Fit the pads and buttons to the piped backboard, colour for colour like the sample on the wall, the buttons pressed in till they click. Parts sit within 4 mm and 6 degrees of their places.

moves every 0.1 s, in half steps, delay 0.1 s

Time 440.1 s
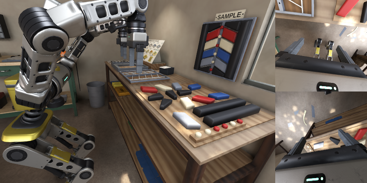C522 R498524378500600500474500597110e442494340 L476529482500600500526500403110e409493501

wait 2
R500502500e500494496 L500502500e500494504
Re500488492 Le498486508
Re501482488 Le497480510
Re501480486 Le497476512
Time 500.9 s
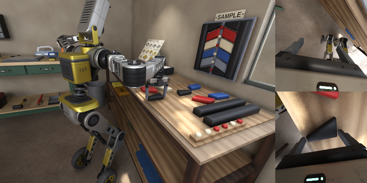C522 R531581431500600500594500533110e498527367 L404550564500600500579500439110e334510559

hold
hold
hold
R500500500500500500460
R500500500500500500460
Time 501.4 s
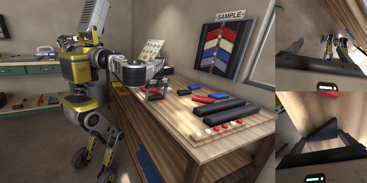C522 R531582431500600500594500533109e498527367 L404550564500600500579500439110e334510559

R500500500500500500460
R500500500500500500490
R500488500500500500490
R500466500500500500490
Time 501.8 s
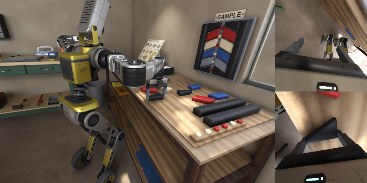C522 R530581431500600500594500533099e498527367 L405550564500600500579500439110e334510559

R503450514500504500500
R508442537500510500500e551506525
R514450563500516500500
R519470587500522500500
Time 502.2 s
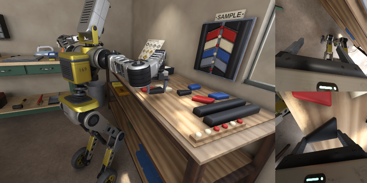C522 R532569438500600500596500527099e507527372 L404550564500600500579500439110e334509559

R516488603500524498500
R514496607500526498500
R510498607502528498500
R504500606502530498500
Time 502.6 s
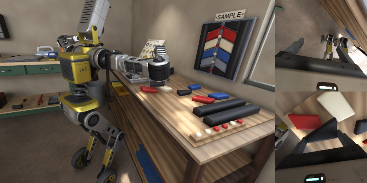C522 R535568461501600500600499507099e528526390 L405550564500600500579500439110e334509559

R498500606500530498500
R494498606500530498500
R490498606502530498500
R482500605502532498500e530494608 Le502500500
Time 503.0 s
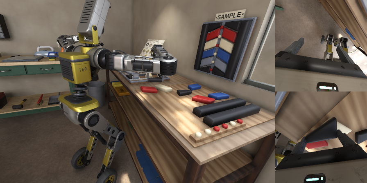C522 R533568487502600499598498482099e540526414 L405550564500600500579500439110e334509559

R476500605500532498500
R470498602500532496500
R462498598500532498500
R456498596500532498500
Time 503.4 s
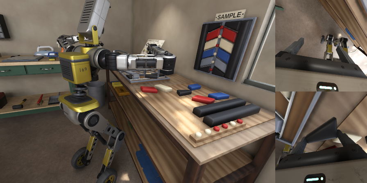C522 R526567509503600498591496458099e542525438 L405550564500600500579500439110e334510559

R450500593500532498500
R444500591500532498500
R439500586500532498500
R433500582500532498500
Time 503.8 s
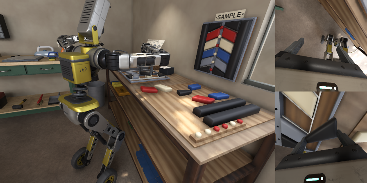C522 R514567528504600496578494438099e538524461 L405550564500600500579500439110e334510559

R429498578500530498500e457490590
R425498576500530500500e451484583
R420498571500530500500e445490579
R416500567500528498500
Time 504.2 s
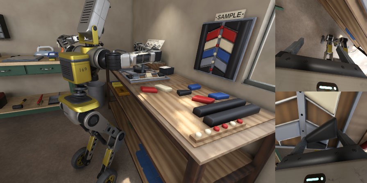C522 R499567543504600494564493423099e527522481 L404550564500600500579500439110e334510559

R414500563500528498500
R412500559500528500500
R415500553500526500500
R421504545500522500500
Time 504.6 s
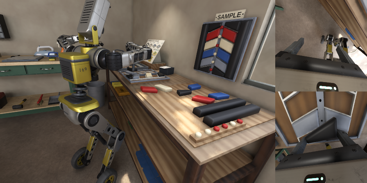C522 R478567557503600492545492411099e511521496 L404550564500600500579500439110e334510559

R438510534502516500500
R461518522502510500500
R479518511500506500500
R492512504
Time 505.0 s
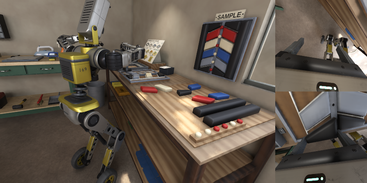C522 R471570561503600493538492408099e502522501 L405550564500600500579500439110e334510559

R500506500
hold
R500502500
hold
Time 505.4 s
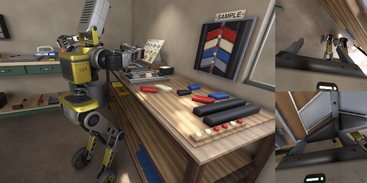C522 R471571561503600493538492408099e502523501 L405550564500600500579500439110e334510559

hold
hold
R500510500
R500520502
R500528502502500498500
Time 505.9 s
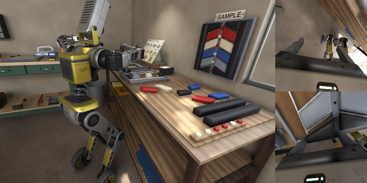C522 R470573561503600493538492408099e502524501 L404550564500600500579500439110e334510559

R500530500
R500526498500500500500
R500516500
R500508500
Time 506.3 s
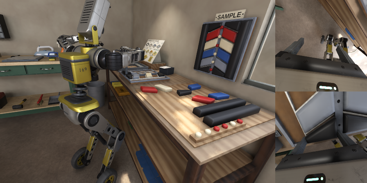C522 R470578561503600493538493408099e502526501 L405550564500600500579500439110e334510559

R500504500
hold
hold
hold
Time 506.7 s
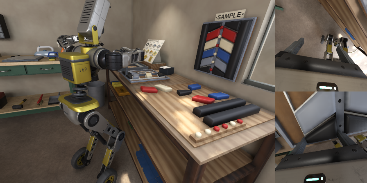C522 R471579561503600493538493408099e503527501 L404550564500600500579500439110e334510559

R500500500500500500511
hold
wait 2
R500498500
R500496500
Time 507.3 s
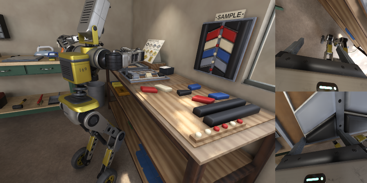C522 R471579561503600493538493408110e503527501 L404550564500600500579500439110e334510559

R500484500
R500464496500498500500
R511454479500492500500
R529458450500480502500
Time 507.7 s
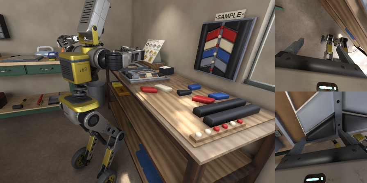C522 R471574560503600493540493408110e505523500 L404550564500600500579500439110e334510559

R541474426500468504500
R545488415500464506500
R547500411498462506500
R550502409498462504500
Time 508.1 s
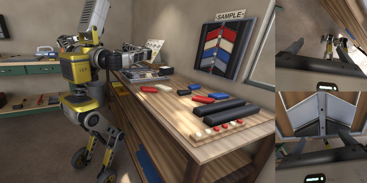C522 R479569544502600494560495420110e522523487 L404550564500600500579500439110e334510559

R550502407498462504500
R550502407496460504500e557490417
R550502407496460504500e551484411
R548502409496462506500
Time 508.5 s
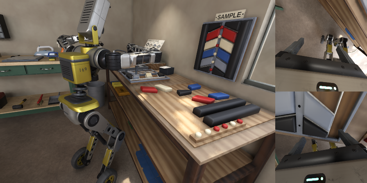C522 R490569525501600493580495441110e534522468 L405550564500600500579500439110e334510559

R548502407494462506500
R550502407494462504500
R550502409496462504500
R550502409496462502500
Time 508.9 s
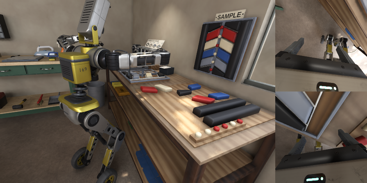C522 R502569502500600491595497469110e541524447 L404550564500600500579500439110e334510559

R550502409496462502500
R550500409494462502500
R550500407494462502500
R550502409494462502500
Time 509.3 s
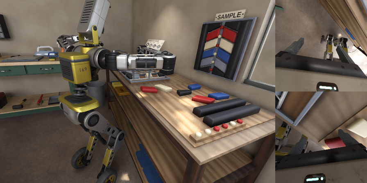C522 R511570485501599488600498494110e542525424 L404550564500600500579500439110e334510559

R547504415494464502500
R543506424496468502500
R532510442496476502500
R518518467498486500500
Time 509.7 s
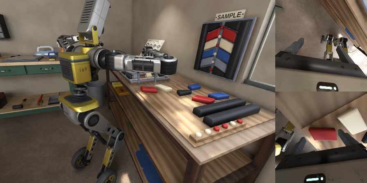C522 R522571466503599486598500521110e536526404 L404550564500600500579500439110e334510559

R509518487498492500500
R502510496
hold
hold
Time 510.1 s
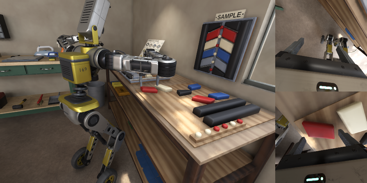C522 R523574464504599485597500525110e535527402 L404550564500600500579500439110e334510559

R498514500
R498528500
R500532500
R500528500
